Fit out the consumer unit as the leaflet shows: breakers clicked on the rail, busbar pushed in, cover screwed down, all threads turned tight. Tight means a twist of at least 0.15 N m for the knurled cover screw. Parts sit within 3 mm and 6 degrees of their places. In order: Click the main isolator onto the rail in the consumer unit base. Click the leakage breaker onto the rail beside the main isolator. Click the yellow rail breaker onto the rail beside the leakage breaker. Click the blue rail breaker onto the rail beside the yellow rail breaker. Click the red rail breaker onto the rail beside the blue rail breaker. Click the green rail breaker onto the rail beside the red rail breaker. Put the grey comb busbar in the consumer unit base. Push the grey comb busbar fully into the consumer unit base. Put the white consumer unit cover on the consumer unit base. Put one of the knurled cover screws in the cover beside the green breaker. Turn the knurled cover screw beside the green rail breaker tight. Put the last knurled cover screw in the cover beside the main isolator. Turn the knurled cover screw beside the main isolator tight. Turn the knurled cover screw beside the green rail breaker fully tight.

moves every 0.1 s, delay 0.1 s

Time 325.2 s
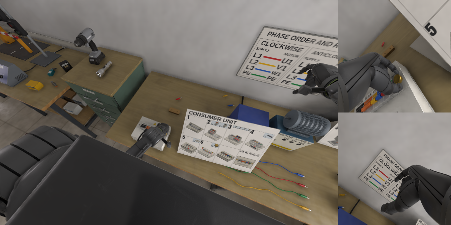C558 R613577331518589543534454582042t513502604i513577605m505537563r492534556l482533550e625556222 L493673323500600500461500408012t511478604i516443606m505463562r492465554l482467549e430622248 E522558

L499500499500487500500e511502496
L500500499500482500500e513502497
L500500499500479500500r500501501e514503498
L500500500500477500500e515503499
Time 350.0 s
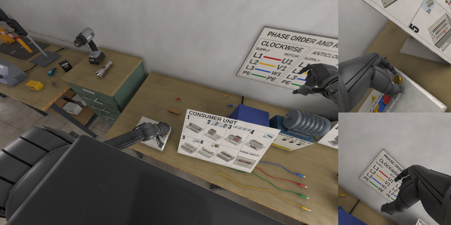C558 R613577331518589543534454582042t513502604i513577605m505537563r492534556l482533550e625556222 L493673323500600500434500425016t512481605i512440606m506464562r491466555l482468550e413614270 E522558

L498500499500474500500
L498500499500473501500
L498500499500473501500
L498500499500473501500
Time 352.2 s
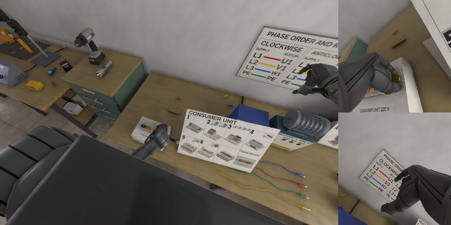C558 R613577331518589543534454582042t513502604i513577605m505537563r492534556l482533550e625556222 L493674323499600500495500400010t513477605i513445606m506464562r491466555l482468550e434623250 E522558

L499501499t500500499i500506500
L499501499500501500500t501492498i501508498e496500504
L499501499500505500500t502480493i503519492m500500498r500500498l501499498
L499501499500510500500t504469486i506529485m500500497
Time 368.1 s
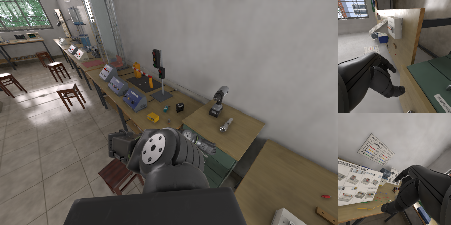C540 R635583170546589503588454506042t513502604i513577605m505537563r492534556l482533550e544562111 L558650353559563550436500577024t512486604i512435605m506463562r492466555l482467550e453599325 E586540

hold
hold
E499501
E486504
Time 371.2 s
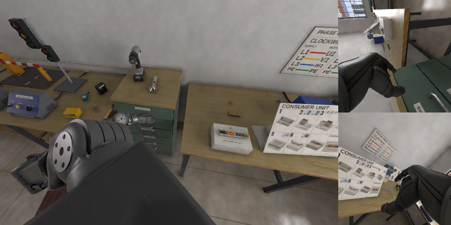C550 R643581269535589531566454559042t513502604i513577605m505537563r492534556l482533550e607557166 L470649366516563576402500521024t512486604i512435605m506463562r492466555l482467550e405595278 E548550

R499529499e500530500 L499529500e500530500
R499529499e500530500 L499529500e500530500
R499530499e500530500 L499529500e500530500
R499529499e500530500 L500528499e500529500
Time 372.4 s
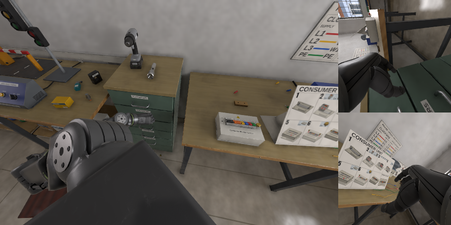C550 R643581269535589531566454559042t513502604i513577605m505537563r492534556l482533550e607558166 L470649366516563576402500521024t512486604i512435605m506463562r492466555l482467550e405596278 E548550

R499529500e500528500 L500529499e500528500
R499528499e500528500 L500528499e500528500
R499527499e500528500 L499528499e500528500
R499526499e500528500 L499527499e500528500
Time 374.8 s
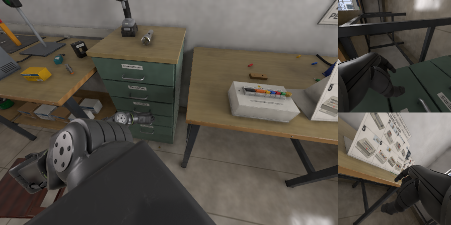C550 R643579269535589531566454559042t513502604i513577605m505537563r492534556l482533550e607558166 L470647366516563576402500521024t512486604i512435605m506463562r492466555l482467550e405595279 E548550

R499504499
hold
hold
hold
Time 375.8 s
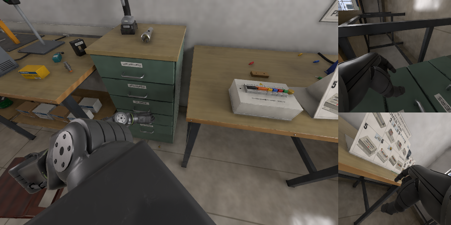C550 R643579269535589531566454559042t513502604i513577605m505537563r492534556l482533550e608558166 L470647366516563576402500521024t512486604i512435605m506463562r492466555l482467550e405595279 E548550

R499519500e500520500 L499519499e500519500
R499523499e500523500 L499523500e500524500
R499527499e500527500 L500527500e500527500
R500531499e500529500 L500531500e502531500
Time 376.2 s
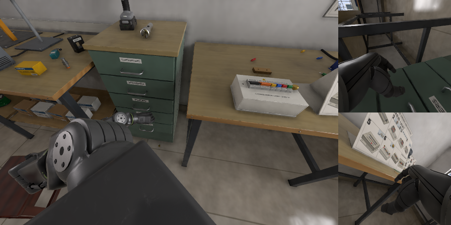C550 R643580269535589531566454559042t513502604i513577605m505537563r492534556l482533550e608557166 L470647366516563576402500521024t512486604i512435605m506463562r492466555l482467550e405595279 E548550

R500533499e500530500 L500534499e502532499
R500533500e500530500 L500533499e502532499
R499531500e500530500 L500531500e501531500
R499529500e500530500 L500529500e500529500
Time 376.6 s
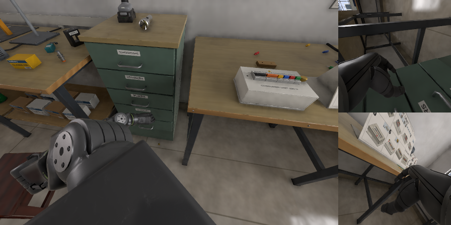C550 R643581269535589531566454559042t513502604i513577605m505537563r492534556l482533550e607557166 L470649366516563576402500521024t512486604i512435605m506463562r492466555l482467550e405595279 E548550

R499528499e500529500 L499528500e500529500
R499528499e500529500 L499528500e500529500
R499529499e500529500 L499529499e500529500
R500529499e500529500 L500529499e500529500
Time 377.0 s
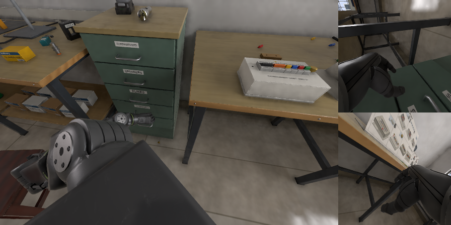C550 R643581269535589531566454559042t513502604i513577605m505537563r492534556l482533550e607559166 L470649366516563576402500521024t512486604i512435605m506463562r492466555l482467550e405597279 E548550

R500528499e500529500 L500528499e500529500
R500529499e500529500 L500529500e500529500
R499528500e500529500 L500528500e500529500
R499527500e500529500 L500528500e500528501
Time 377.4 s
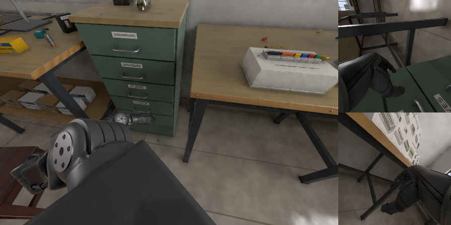C550 R643581269535589531566454559042t513502604i513577605m505537563r492534556l482533550e607558166 L470649366516563576402500521024t512486604i512435605m506463562r492466555l482467550e405595279 E548550

R499527500e500528500 L500527500e500528500
R500527499e500528500 L499527500e500527500
R500527499e500527500 L499527500e500527500
R500526499e500527500 L499527500e500527500
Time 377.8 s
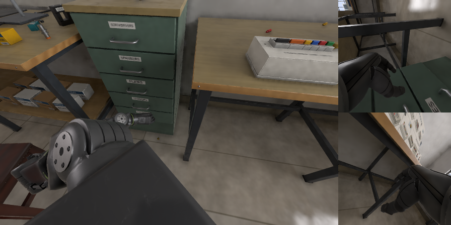C550 R643581269535589531566454559042t513502604i513577605m505537563r492534556l482533550e607558166 L470649366516563576402500521024t512486604i512435605m506463562r492466555l482467550e406596279 E548550

R499527500e500527500 L500527499e500527500
R499527500e500527500 L500527499e500527500
R499527500e500527500 L500527499e500527500
R500526499e500527500 L500527500e500527500
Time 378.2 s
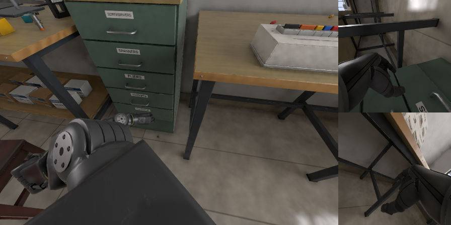C550 R643581269535589531566454559042t513502604i513577605m505537563r492534556l482533550e607558166 L470649366516563576402500521024t512486604i512435605m506463562r492466555l482467550e406596279 E548550

R500526499e500527500 L500526500e500527500
R500526499e500527500 L500526500e500527500
R499526500e500527500 L500526500e500527500
R499526500e500527500 L500526500e500527500
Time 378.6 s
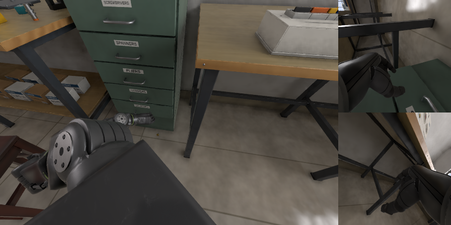C550 R643581269535589531566454559042t513502604i513577605m505537563r492534556l482533550e607558166 L470649366516563576402500521024t512486604i512435605m506463562r492466555l482467550e406596279 E548550

R499525500e500527500 L500526500e499527500
R500526500e500528500 L499527500e499528500
R500529499e500529500 L499529500e500529500
R500528499e500529500 L500528500e500528500
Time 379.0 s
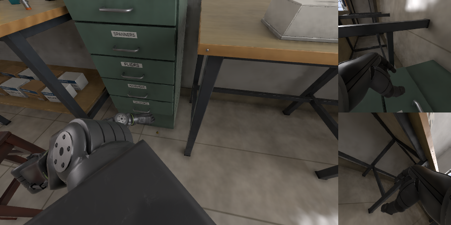C550 R643581269535589531566454559042t513502604i513577605m505537563r492534556l482533550e608558166 L470649366516563576402500521024t512486604i512435605m506463562r492466555l482467550e405595279 E548550

R500527499e500528500 L500527499e500528500
R499528500e500528500 L500528499e500528500
R499527500e500528500 L500527499e500528500
R499527500e500528500 L500527500e500528500
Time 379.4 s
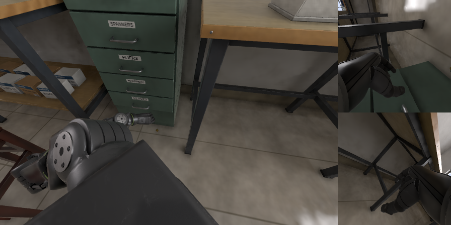C550 R643581269535589531566454559042t513502604i513577605m505537563r492534556l482533550e607558166 L470649366516563576402500521024t512486604i512435605m506463562r492466555l482467550e405595279 E548550

R500527500e500528500 L500527500e500528500
R500528499e500528500 L500528500e500528500
R500527499e500528500 L500527500e500528500
R500527499e500528500 L500527500e500528500
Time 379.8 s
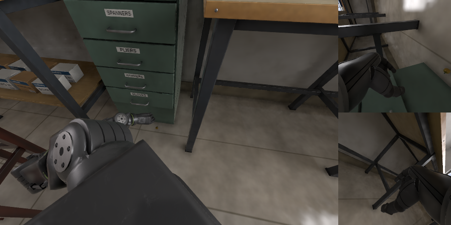C550 R643581269535589531566454559042t513502604i513577605m505537563r492534556l482533550e608558166 L470649366516563576402500521024t512486604i512435605m506463562r492466555l482467550e405596279 E548550

R499525500e500528500 L499526500e499527500
R500523500e500527500 L499523500e498525500
R499519500e500524500 L500520500e497522501
R500515500e500519500 L500515500e498518501
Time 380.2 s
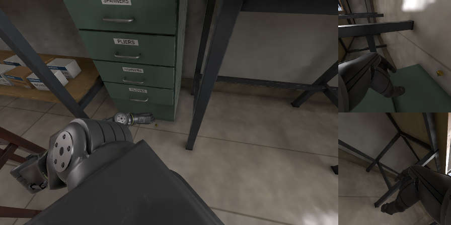C550 R643580269535589531566454559042t513502604i513577605m505537563r492534556l482533550e608558166 L470648366516563576402500521024t512486604i512435605m506463562r492466555l482467550e405595279 E548550

R500511500e500513500 L500511500e499513500
Le500507500
hold
R499501499
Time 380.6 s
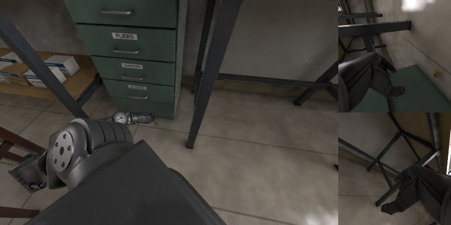C550 R643579269535589531566454559042t513502604i513577605m505537563r492534556l482533550e608558166 L470647366516563576402500521024t512486604i512435605m506463562r492466555l482467550e405595279 E548550

hold
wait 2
R500500500
R500504500e500504500 L500504499e500504500
R500511500e500512500 L500512500e500512500
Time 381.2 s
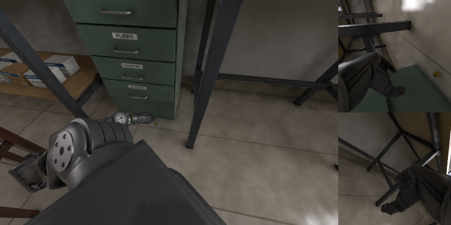C550 R643579269535589531566454559042t513502604i513577605m505537563r492534556l482533550e608558166 L470647366516563576402500521024t512486604i512435605m506463562r492466555l482467550e405596279 E548550

R500520500e500521500 L500521500e500521500
R500527500e500527500 L500528500e501528500
R500530500e500529500 L500530500e501530499
R500527499e500528500 L500527500e499528500
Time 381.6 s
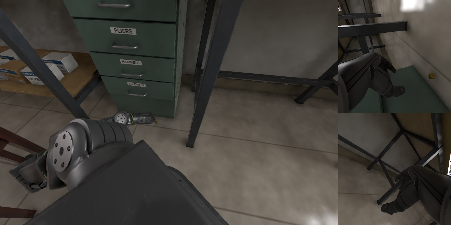C550 R643580269535589531566454559042t513502604i513577605m505537563r492534556l482533550e608557166 L470648366516563576402500521024t512486604i512435605m506463562r492466555l482467550e405595279 E548550

R500518499e500521500 L500518500e499520500
Le499511500
R499503500
hold
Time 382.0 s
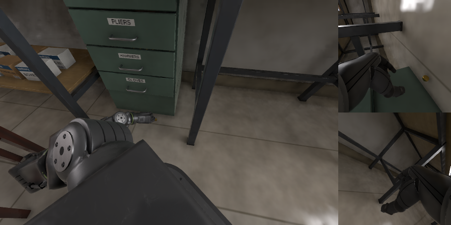C550 R643579269535589531566453559042t513502604i513577605m505537563r492534556l482533550e608558166 L470647366516563576402500521024t512486604i512435605m506463562r492466555l482467550e405595279 E548550

hold
hold
L500502500t500499500
L502509505500501500500i500501500
L505519511499502500500
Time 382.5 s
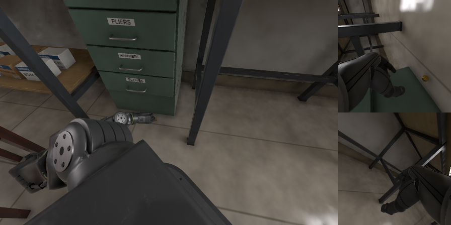C550 R643579269535589531566454559042t513502604i513577605m505537563r492534556l482533550e608558166 L470647366516563576402500521024t512486604i512435605m506463562r492466555l482467550e405596279 E548550

L507528517
L509534520498503500500
L510537521
L510537521498503501500
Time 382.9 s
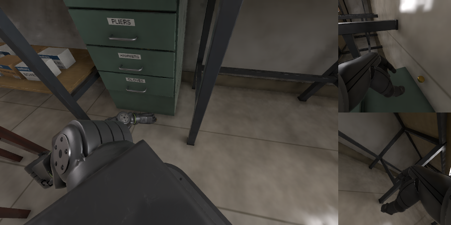C550 R643579269535589531566454559042t513502604i513577605m505537563r492534556l482533550e608558166 L472655370518564575403501523023t512485604i512436605m506463562r492466555l482467550e410601283 E548550

L510535520
L508530517499503501500
L506520512
L503511506
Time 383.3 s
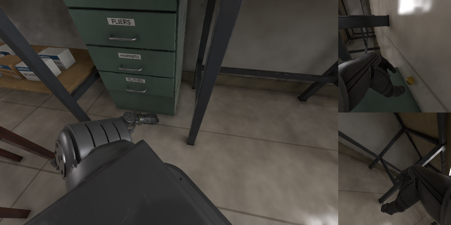C550 R643579269535589531566454559042t513502604i513577605m505537563r492534556l482533550e608558166 L475666377520565573403500526023t512485604i512436605m506463562r492466555l482467550e418608290 E548550

hold
hold
L500500500
hold
